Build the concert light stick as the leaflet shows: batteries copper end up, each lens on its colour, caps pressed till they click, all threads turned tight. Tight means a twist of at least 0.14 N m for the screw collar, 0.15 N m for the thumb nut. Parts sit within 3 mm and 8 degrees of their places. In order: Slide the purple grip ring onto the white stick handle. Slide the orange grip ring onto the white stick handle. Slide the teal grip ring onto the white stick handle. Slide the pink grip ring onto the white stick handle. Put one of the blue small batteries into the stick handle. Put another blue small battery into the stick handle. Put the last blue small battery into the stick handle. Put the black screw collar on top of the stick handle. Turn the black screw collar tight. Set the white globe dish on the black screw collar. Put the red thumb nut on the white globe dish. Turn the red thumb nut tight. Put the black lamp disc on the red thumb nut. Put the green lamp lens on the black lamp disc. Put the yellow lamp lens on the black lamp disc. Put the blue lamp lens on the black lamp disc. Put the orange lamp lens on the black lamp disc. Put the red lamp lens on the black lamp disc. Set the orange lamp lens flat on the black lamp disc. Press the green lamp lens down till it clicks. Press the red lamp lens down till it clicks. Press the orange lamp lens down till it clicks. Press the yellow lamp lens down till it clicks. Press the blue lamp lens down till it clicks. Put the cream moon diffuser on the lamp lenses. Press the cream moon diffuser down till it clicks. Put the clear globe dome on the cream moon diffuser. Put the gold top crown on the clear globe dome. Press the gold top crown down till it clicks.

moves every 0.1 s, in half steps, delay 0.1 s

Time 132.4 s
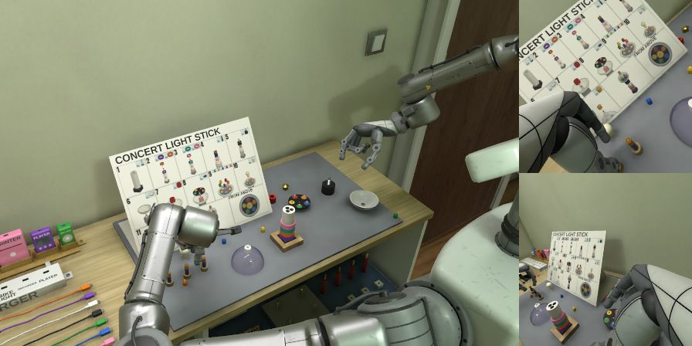C536 R572694532458571444420500560033t513517634i517585635m507547580r489543571e666601513 L465726467498600505539505408013t515470635i517429636m507453580r489456571e463676355

hold
R501498498
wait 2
L510506513
L520514525
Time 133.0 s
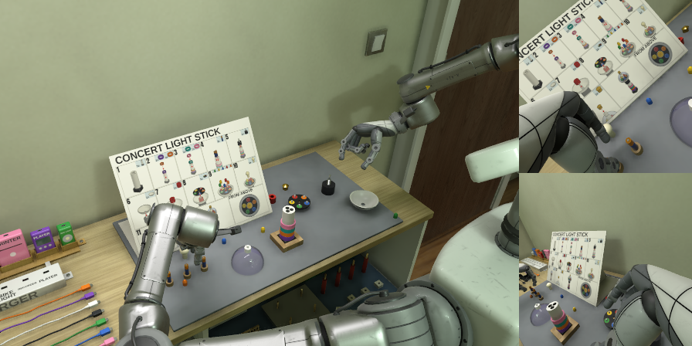C536 R571694532458571444420500560033t513517634i517585635m507547580r489543571e666601513 L465726467498600505539505408013t515470635i517429636m507453580r489456571e463676355

L523524529
L521530523
L512528513
L506524502
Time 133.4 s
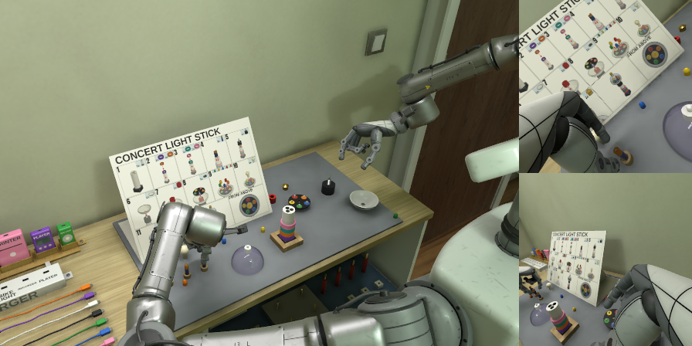C536 R571694532458571444420500560033t513517634i517585635m507547580r489543571e666601513 L469731473498600504539505408013t515470635i517429636m507453580r489456571e463680362

L503514499
L501504498
hold
hold
